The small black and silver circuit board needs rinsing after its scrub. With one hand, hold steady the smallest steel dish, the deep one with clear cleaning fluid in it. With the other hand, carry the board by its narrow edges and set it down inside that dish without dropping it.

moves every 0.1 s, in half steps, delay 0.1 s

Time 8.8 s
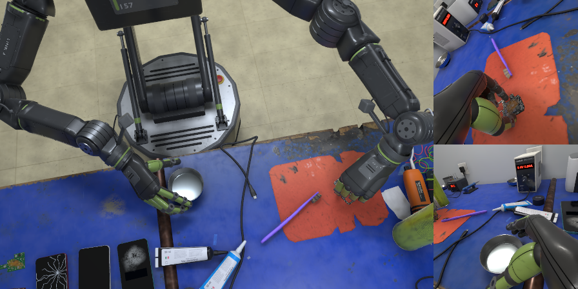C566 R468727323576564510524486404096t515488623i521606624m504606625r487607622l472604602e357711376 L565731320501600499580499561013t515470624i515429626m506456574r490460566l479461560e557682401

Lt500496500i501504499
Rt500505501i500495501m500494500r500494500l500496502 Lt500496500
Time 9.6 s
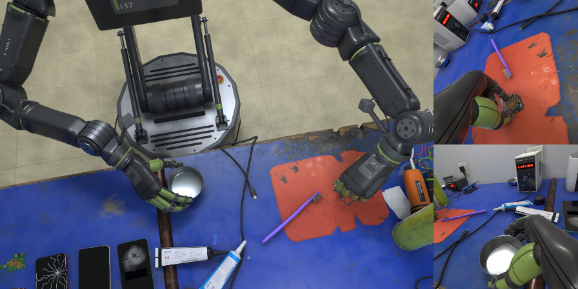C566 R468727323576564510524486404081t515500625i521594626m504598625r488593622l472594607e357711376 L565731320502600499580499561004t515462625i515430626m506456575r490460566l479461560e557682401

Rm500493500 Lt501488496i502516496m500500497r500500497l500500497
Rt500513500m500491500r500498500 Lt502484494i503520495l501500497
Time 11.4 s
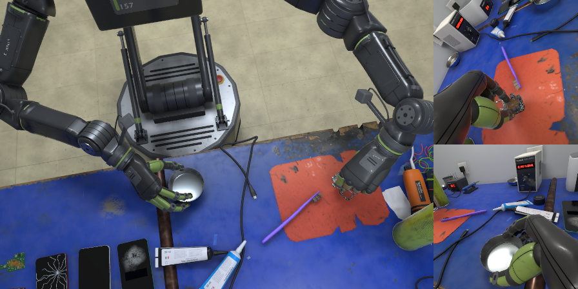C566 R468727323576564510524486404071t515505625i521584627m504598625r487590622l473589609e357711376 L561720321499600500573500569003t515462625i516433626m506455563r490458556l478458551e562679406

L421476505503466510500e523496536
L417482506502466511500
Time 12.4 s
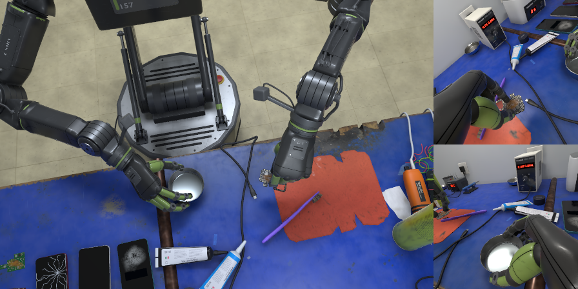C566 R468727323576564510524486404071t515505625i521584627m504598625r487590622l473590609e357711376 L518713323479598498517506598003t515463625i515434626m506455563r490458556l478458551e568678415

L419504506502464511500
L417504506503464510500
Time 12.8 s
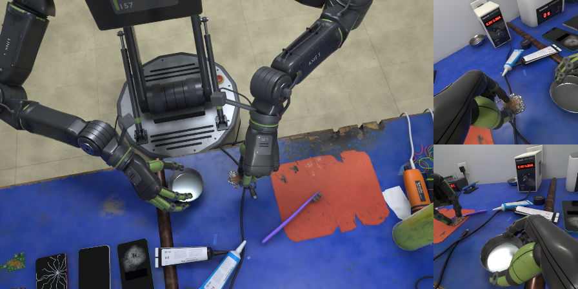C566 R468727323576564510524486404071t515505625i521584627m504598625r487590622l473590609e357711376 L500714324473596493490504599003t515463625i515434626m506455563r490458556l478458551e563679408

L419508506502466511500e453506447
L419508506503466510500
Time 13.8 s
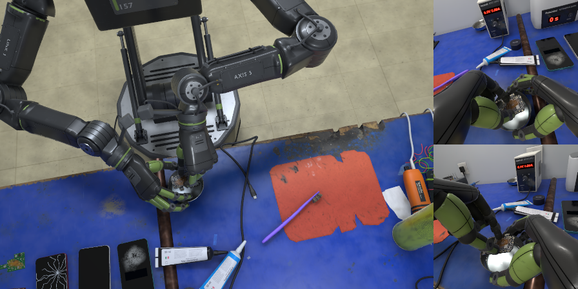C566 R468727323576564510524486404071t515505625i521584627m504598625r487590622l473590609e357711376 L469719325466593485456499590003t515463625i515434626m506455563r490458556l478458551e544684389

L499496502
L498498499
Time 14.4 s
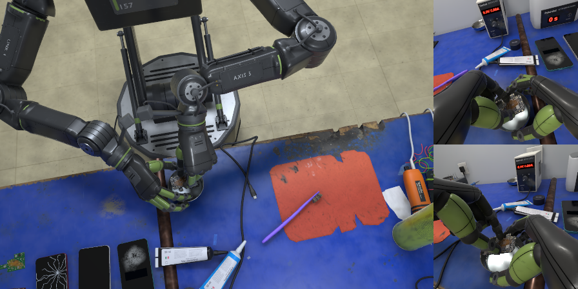C566 R468727323576564510524486404071t515505625i521584627m504598625r487590622l473590609e357711376 L469719325466593485457499590003t515463625i515434626m506455563r490458556l478458551e543684389

L499508502
L499508502
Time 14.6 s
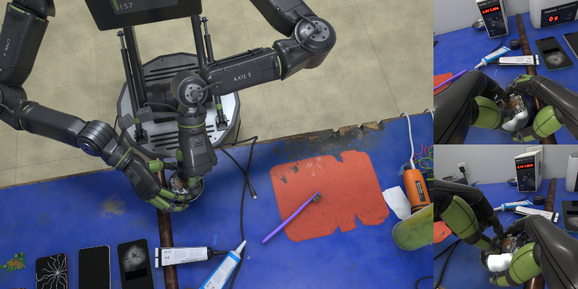C566 R468727323576564510524486404071t515505625i521584627m504598625r487590622l473590609e357711376 L469720324466593485457499590003t515463625i515434626m506455563r490458556l478458551e543684389

L501508503
L499508502e500500500
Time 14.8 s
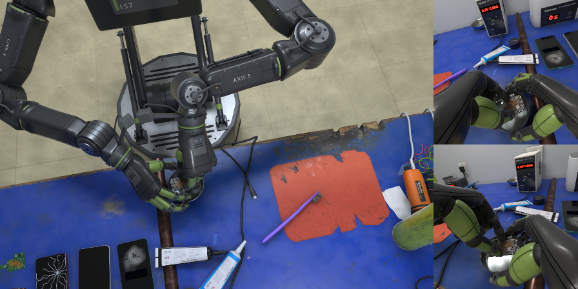C566 R468727323576564510524486404071t515505625i521584627m504598625r487590622l473590609e357711376 L468721324466593485457499590003t515463625i515434626m506455563r490458556l478458551e543685389

L501508503e500498500
L502508501
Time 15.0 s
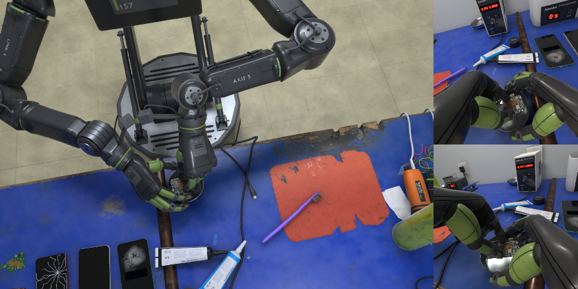C566 R468727323576564510524486404071t515505625i521584627m504598625r487590622l473590609e357711376 L468723324466593485457499590003t515463625i515434626m506455563r490458556l478458551e543685389

L499510502
L499508502
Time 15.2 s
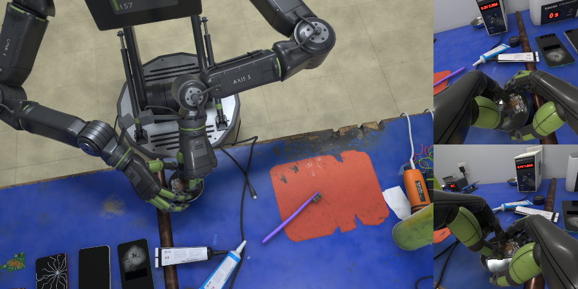C566 R468727323576564510524486404071t515505625i521584627m504598625r487590622l473590609e357711376 L469724324466593485457499590003t515463625i515434626m506455563r490458556l478458551e543685389

L499508502
L502508501
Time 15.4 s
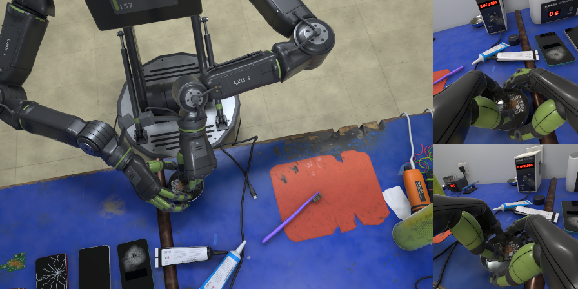C566 R468727323576564510524486404071t515505625i521584627m504598625r487590622l473590609e357711376 L468725324466593485457499590003t515463625i515434626m506455563r490458556l478458551e543686389

L501508503
L501508503
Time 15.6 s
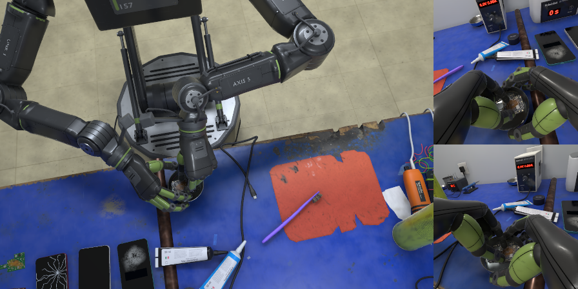C566 R468727323576564510524486404071t515505625i521584627m504598625r487590622l473590609e357711376 L469726324466593485457499590003t515463625i515434626m506455563r490458556l478458551e543687389

L499508502
L499508502
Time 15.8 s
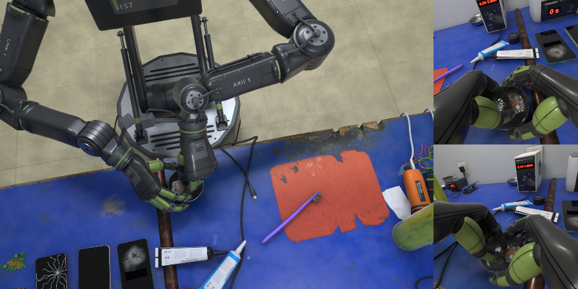C566 R468727323576564510524486404071t515505625i521584626m504598625r487590622l473590609e357711376 L469727324466593485457499590003t515463625i516434626m506455563r490458556l478458551e543687389

L499508502
L501510503
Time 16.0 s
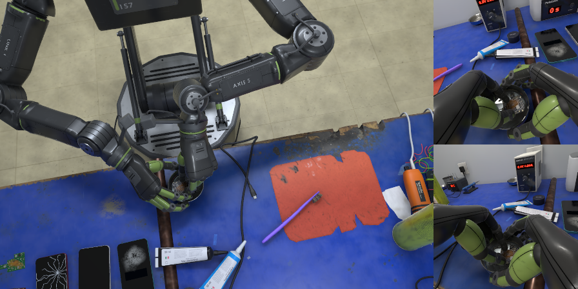C566 R468727323576564510524486404071t515505625i521585626m504598625r487590622l473590609e357711376 L469728324466593485457499590003t515463625i515434626m506455563r490458556l478458551e543688389

L501508503
L499498502
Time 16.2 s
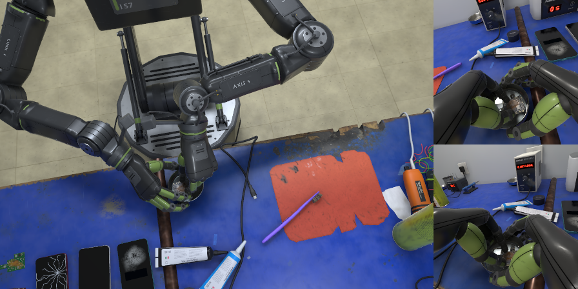C566 R468727323576564510524486404071t515505625i521585626m504598625r487590622l473590609e357711376 L469729324466593485457499590003t515463625i515434626m506455563r490458556l478458551e543689390

hold
hold
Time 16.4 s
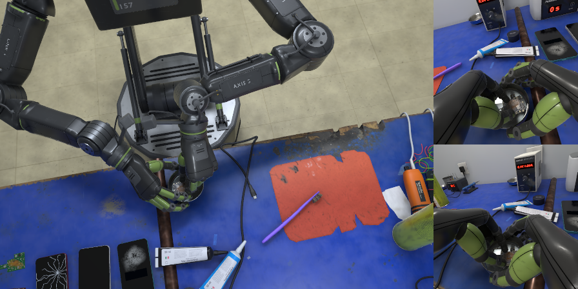C566 R468727323576564510524486404071t515505625i521585626m504598625r487590622l473590609e357711376 L469729324466593485457499590003t515463625i516434626m506455563r490458556l478458551e543689390

hold
hold
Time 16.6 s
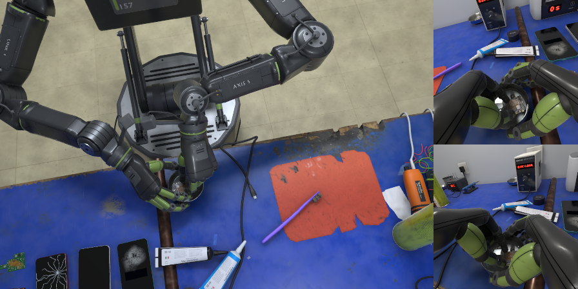C566 R468727323576564510524486404071t515505625i521585626m504598625r487590622l473590609e357711376 L469729324466593485456499590003t515463625i515434626m506455563r490458556l478458551e543689390

hold
Lr500499499
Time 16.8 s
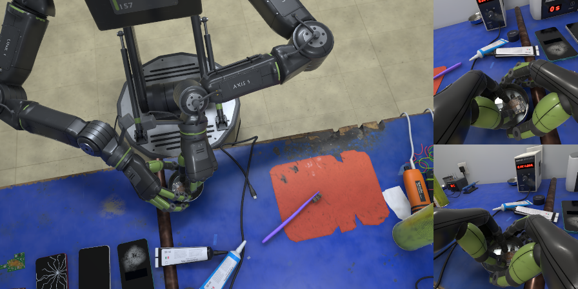C566 R468727323576564510524486404071t515505625i521585626m504598625r487590622l473590609e357711376 L469729324466593485456499590003t515463625i515434626m506455563r490458556l478458551e543689390

Lt502487495i502514496m500500502r500500501l501501501
L500498500t501497498i501508498m500501506r500500504l501501502
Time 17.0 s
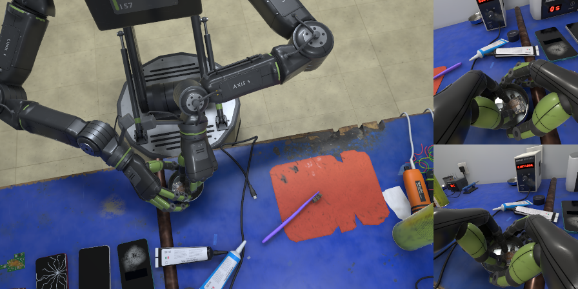C566 R468727323576564510524486404071t515505625i521585626m504598625r487590622l473590609e357711376 L469729324466593485456499590003t515463625i515434626m506455563r490458556l478458551e543689390

Lt500507499i500503499m500501509r500502508l501503506
Lt500508500i499501500m500501505r500501505l501502507
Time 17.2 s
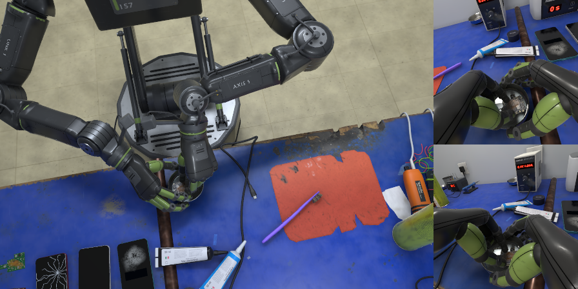C566 R468727323576564510524486404071t515505625i521585626m504598625r487590622l473590609e357711376 L469729324466593485456499590004t515463625i516434626m507456565r490458558l478459552e543689390

Lt500508500m500500502
Lt500504500m500500502r500500502l500500502
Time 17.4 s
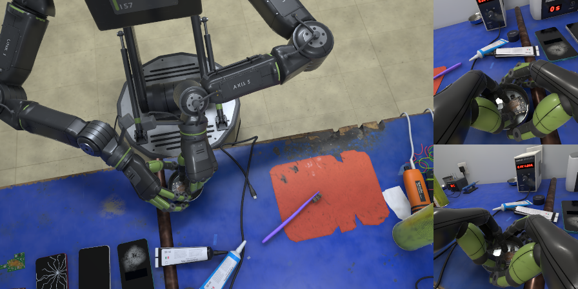C566 R468727323576564510524486404071t515505625i521585626m504597625r487590622l473590609e357711376 L469729324466593485457499590007t515468624i515435625m507457571r490459563l479461557e543689390

L502498501t500501500l500500501
L503498499i500501499m500500502r500500502
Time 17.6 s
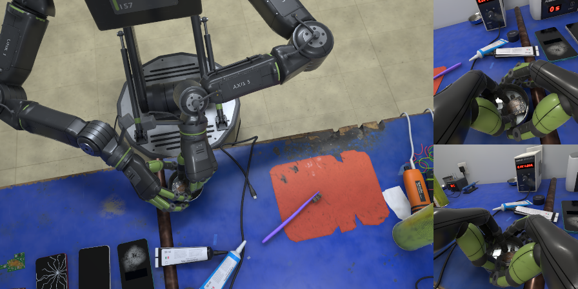C566 R468727323576564510524486404071t515505625i521585626m504597625r487590622l473590609e357711376 L469729324466593485457499590010t515471624i515435626m507457571r490459563l479461559e543689390

L503496497m500500502r500500502l500500501
L503496497
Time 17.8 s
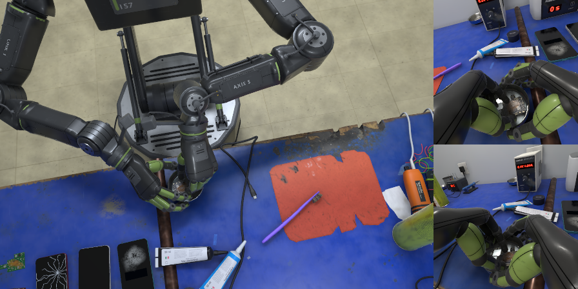C566 R468727323576564510524486404071t515505625i521585626m504597625r487590622l473590609e357711376 L469729324466593485457499590010t515471624i515435625m507457573r490459565l479461559e543689390

hold
hold
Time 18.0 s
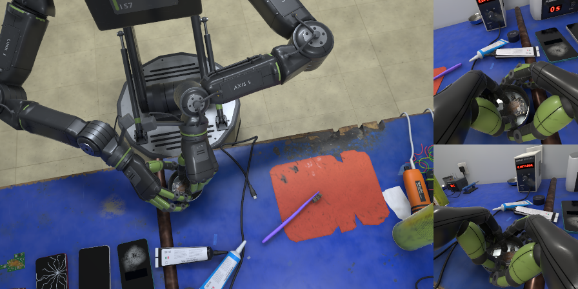C566 R468727323576564510524486404072t515505625i521586626m504597625r487590622l473590609e357711376 L469729324466593485457499590010t515472624i515437625m507457574r490459566l478461560e543688390

hold
Li500498501
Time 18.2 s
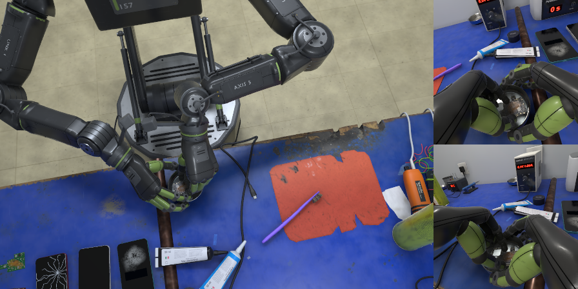C566 R468727323576564510524486404072t515505625i521586626m504597625r487590622l473590609e357711376 L469729323466593485457499590010t515472624i515437625m507457574r490459566l478461560e543688390

hold
L502498501
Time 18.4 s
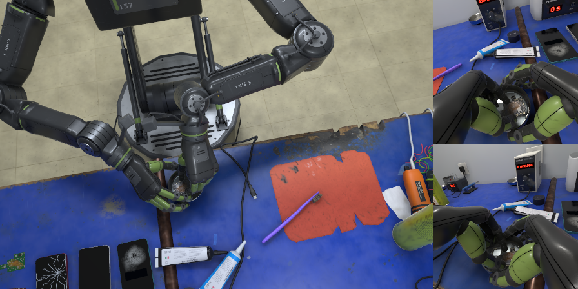C566 R468727323576564510524486404072t515505625i521586626m504597625r487590622l473590609e357711376 L469729323466593485457499590010t515472624i515436625m507457574r490459566l478461560e543688390

hold
Li499498500
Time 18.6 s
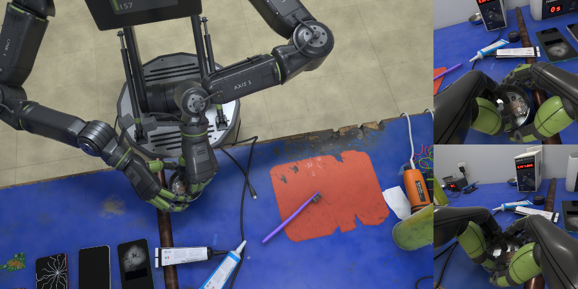C566 R468727323576564510524486404072t515505625i521586626m504598625r487590622l473590609e357711376 L469729323466593485457499590010t515472624i515436625m507457574r490459566l478461560e543688390

hold
Rt500511500i499497500r501497500
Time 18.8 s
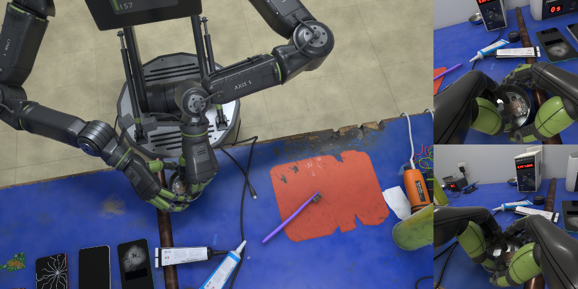C566 R468727323576564510524486404072t515505625i521587626m504598625r487590622l473590609e357711376 L469729323466593485457499590010t515472624i515436625m507457574r490459566l478461560e543688390

L500496500
L500488500i499498501
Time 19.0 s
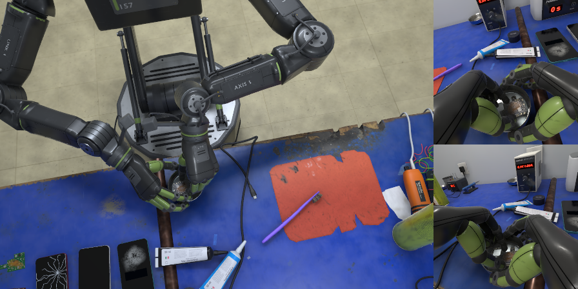C566 R468727323576564510524486404072t515505625i521586626m504597625r487590622l473590609e357711376 L469729323466593485457499590010t515472624i515436625m507457574r490459566l478461560e543688390

L499478502
L499464502
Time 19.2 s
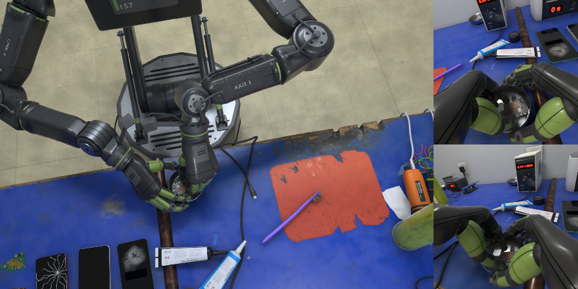C566 R468727323576564510524486404072t515505625i520586626m504597625r488590622l473590609e357711376 L469728323466593485456499590011t515472624i515435626m507457574r490459566l478461560e543688390

Rt500507500i500499500m500494500r500499500l500501500 L501454503i500499500
Rt500501500i500502500m500499500r500499500l500501500 L502448505i500500499
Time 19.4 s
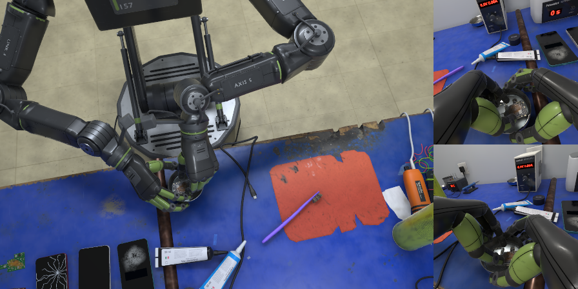C566 R468727323576564510524486404071t515505625i520584626m504597625r488590622l473590609e357711376 L469725323466593485456499590011t515472624i515434626m507457574r490459566l478461560e543687389

Rt500498500i500504500m500502500r500502500l500501499 L506444507501500498500t500508500i500493499
Rt500497500i500506500m500504500r500504500l500503499 L511444510502500494500t500520500i500481500e503462497
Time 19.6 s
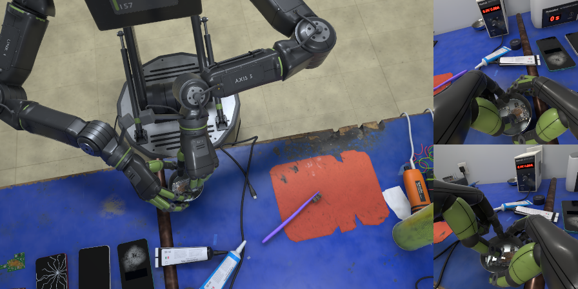C566 R468727323576564510524486404072t515504625i520585626m504598625r488590621l473590609e357711376 L470719323466593485456499590011t515472624i515434626m507457574r490459566l478461560e543684389

Rt500492500i500511500m500508500r500512500l500508497 L516448514503500492500t500521500i500479500
Rt500487499i501518498m500508500r500515500l499513494 L524452517505500491500
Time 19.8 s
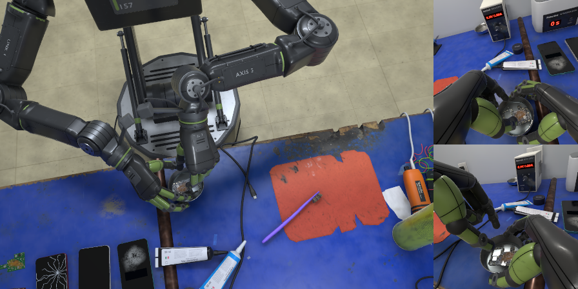C566 R468727323576564510524486404076t515502625i520587627m504600625r488592622l473589609e357711376 L471713324468594485456499590024t515480625i515426626m507457574r490459566l478461560e544680389

R497494501t500489498i501518496m500506500l499511495 L530460522505500491500
R492484499i501508498m500501500 L532466522503500492500
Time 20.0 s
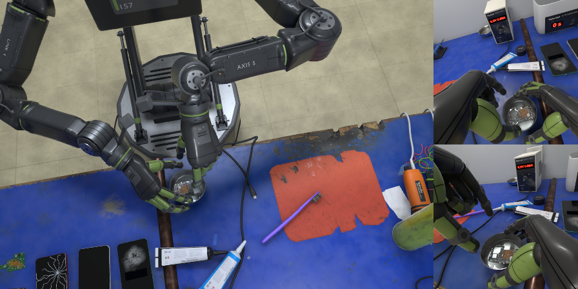C566 R468727323576564510524486404092t515495625i520598626m504606625r488602622l473597606e357711376 L473708326471595487456499590042t515492625i515413626m507457574r490459566l478461560e545677389

R482472498t500497499i500501500l499505497 L528474521503500492500
R468458495m500498500 L522482516504500495500
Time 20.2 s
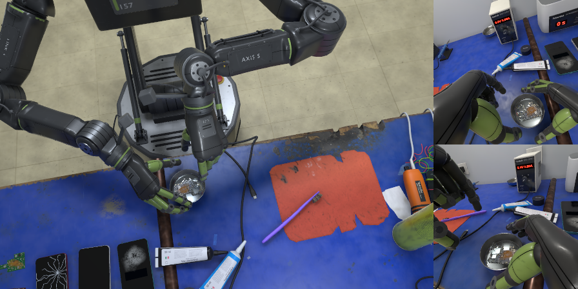C566 R467726323576564510524486404096t515490624i521606624m504608625r488607622l472602604e356711376 L477705329474596488456499590045t515494625i515412625m507457574r490459566l478461560e547675391

R457450490l500502499 L514488514
R453444489t500499500 L506494507501500498500
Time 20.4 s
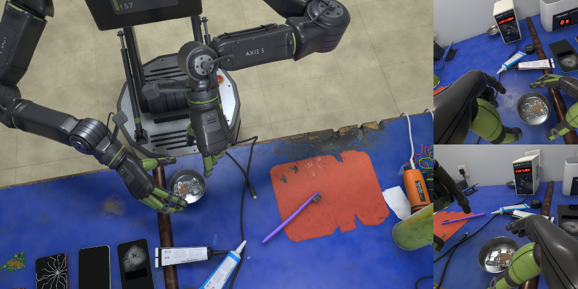C566 R464722322576564509523486404096t515489623i521605625m504607625r488607622l472602604e353708375 L480703330475596489456499590045t515494625i515412625m507457574r490459566l478461560e548673392

R453448489
R458456491 L499498502
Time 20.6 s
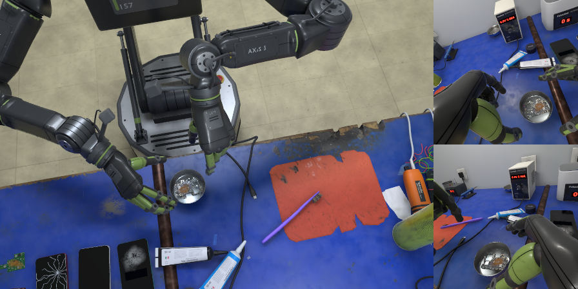C566 R459716321576564509523486404096t515488623i521604625m504606625r488607622l472603603e349703376 L480702331476596489456499590045t515494625i515412625m507457574r490459566l478461560e549673392

R470468495
R485484499
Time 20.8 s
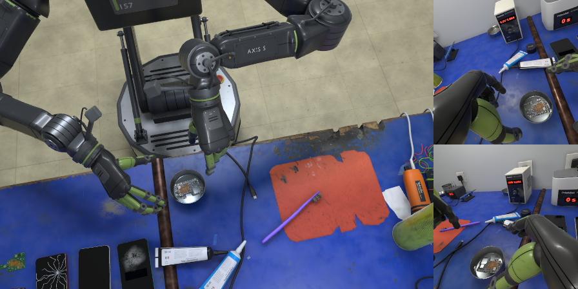C566 R454711320576564509523486404096t515488623i521604625m504606625r488607622l472604602e346700376 L480703331476597490456499590045t515494625i515412625m507457574r490459566l478461560e549673392

hold
hold
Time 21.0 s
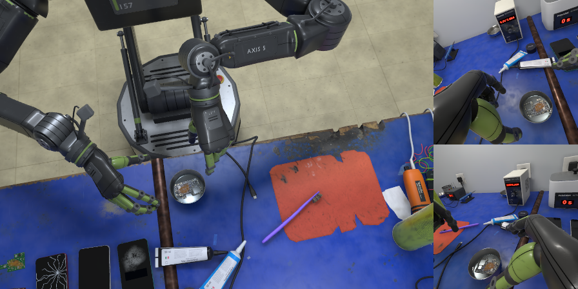C566 R452709319576564509524486404096t515488623i521604625m504606625r488607622l472604602e345698377 L480702331476597490456499590045t515494625i515412625m507457574r490459566l478461560e549673392

hold
hold
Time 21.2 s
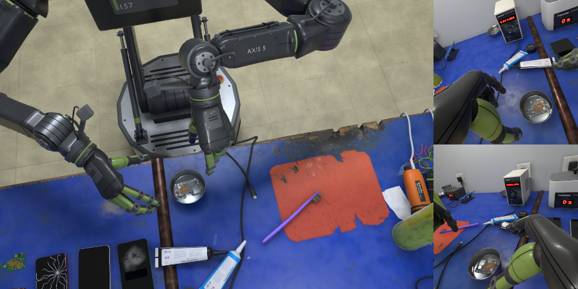C566 R452709319576564509524486404096t515488623i521604625m504606625r488607622l472604602e345698377 L480702331476597490456499590045t515494625i515412625m507457574r490459566l478461560e549673392

R501498503
R503500503
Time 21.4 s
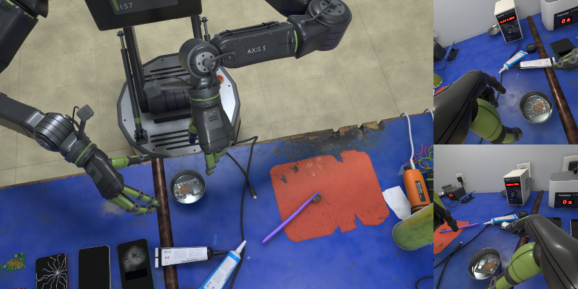C566 R452709319576564510524486404096t515488623i521604625m504606625r488607622l472604602e345698377 L480702331476597490456499590045t515494625i515412625m507457574r490459566l478461560e549673392

hold
R501498503
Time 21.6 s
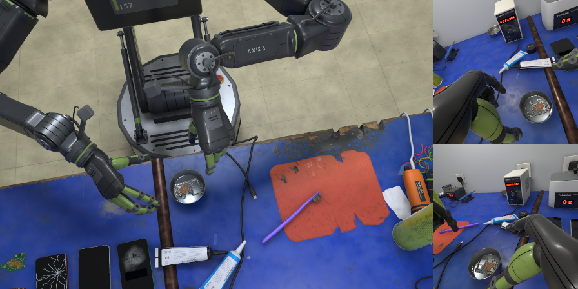C566 R452710319576564509524486404096t515488623i521604625m504606625r488607622l472604602e345699377 L480702331476597489456499590045t515494625i515412625m507457574r490459566l478461560e549673392

hold
hold
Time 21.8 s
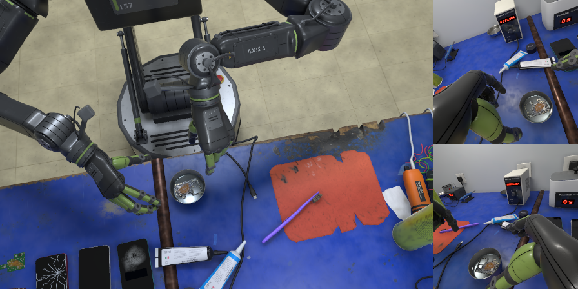C566 R453710319576564510524486404096t515488623i521604625m504606625r488607622l472604602e345699377 L480703331476597490456499590045t515494625i515412625m507457574r490459566l478461560e549673392

hold
hold
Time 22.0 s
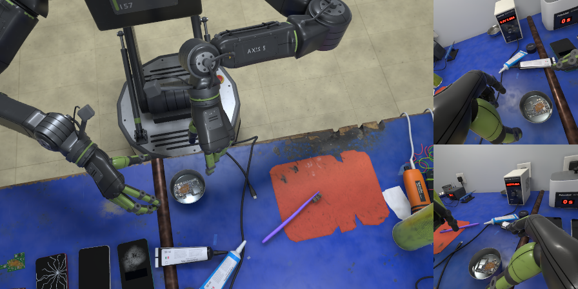C566 R452710319576564510524486404096t515488623i521604625m504606625r488607622l472604602e345699377 L480702331476597490456499590045t515494625i515412625m507457574r490459566l478461560e549673392

hold
hold
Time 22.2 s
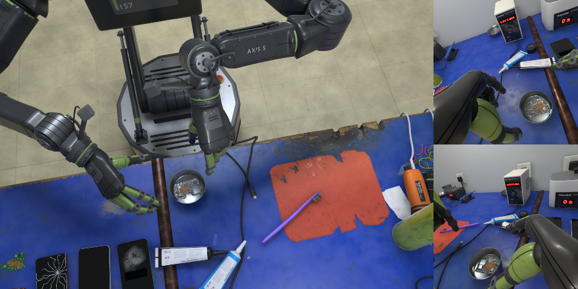C566 R452710319576564510524486404096t515488623i521604625m504606625r488607622l472604602e345699377 L480703331476597490456499590045t515494625i515412625m507457574r490459566l478461560e549673392

hold
hold
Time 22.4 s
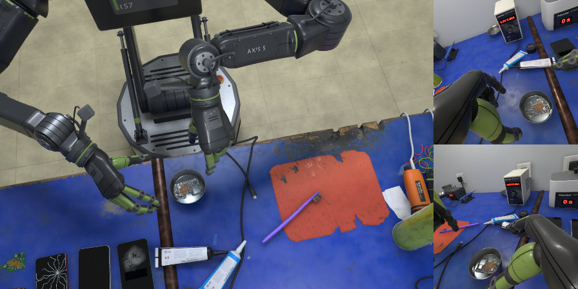C566 R452710319576564510524486404096t515488623i521604625m504606625r488607622l472604602e345699377 L480703331476597490456499590045t515494625i515412625m507457574r490459566l478461560e549673392

hold
hold
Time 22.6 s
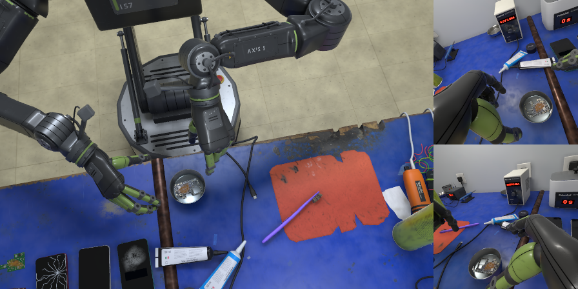C566 R452710319576564510524486404096t515488623i521604625m504606625r488607622l472604602e345699377 L480703331476597490456499590045t515494625i515412625m507457574r490459566l478461560e549673392

hold
hold
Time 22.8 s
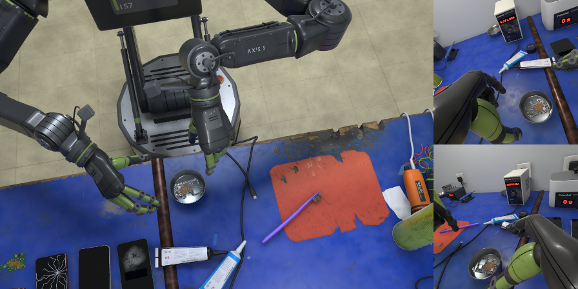C566 R452710319576564510524486404096t515488623i521604625m504606625r488607622l472604602e345699377 L480703331476597490456499590045t515494625i515412625m507457574r490459566l478461560e549673392

hold
hold
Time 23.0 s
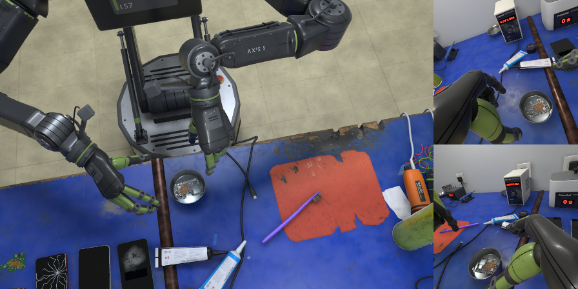C566 R452710319576564510524486404096t515488623i521604625m504606625r488607622l472604602e345699377 L480703331476597490456499590045t515494625i515412625m507457574r490459566l478461560e549673392

done
